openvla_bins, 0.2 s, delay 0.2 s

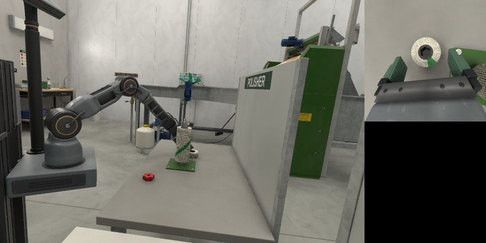R 36 146 1248, 63 74 25, 18 18 -97, 94. Base. Camera 1184, 7 -98 -17

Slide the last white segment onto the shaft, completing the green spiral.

135 141 132 128 129 128 255 128 128 128
